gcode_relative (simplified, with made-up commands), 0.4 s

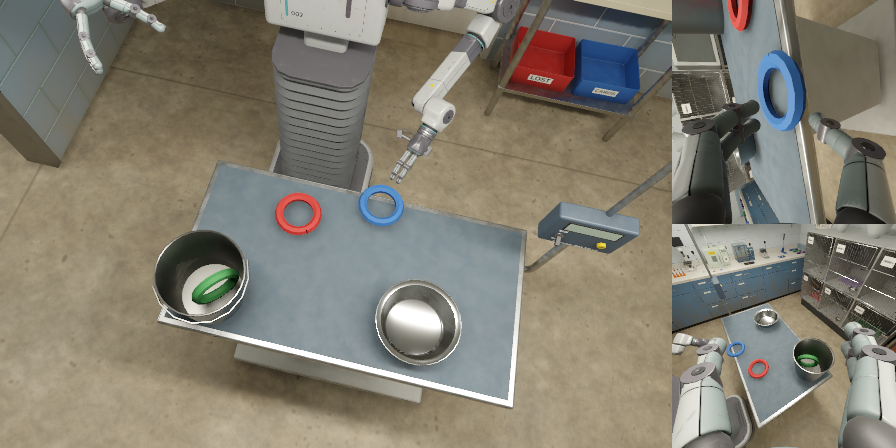R 549 -284 673, 46 79 -41, 87 -49 4, 126, tips 0 -75 146, 12 74 147, -12 74 147. L 343 325 60, 76 -32 -56, -52 22 -83, 54, tips 0 37 145, 12 -35 147, -12 -35 146. Camera 1160 231 1445, -40 -4 -91, -22 97 5

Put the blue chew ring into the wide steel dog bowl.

T1 G91 G1 X0.0 Y-0.1 Z0.0
T2 G91 G1 X-0.3 Y0.6 Z-12.2 A-2.2 B-5.6 C0.1 S54.1
